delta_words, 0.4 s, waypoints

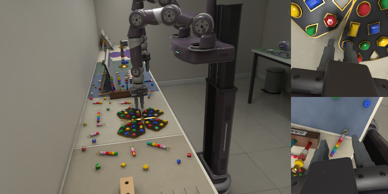R -39 449 1524, 0 100 0, 84 0 55, 50. L -71 571 1191, -2 100 0, -96 -1 -28, 23. Base. Camera 599, -2 40 92, 100 6 0

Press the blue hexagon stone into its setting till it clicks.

R left 2 tipaway 0 L down 1 cw 1 tipright 1 close 1 B500500500
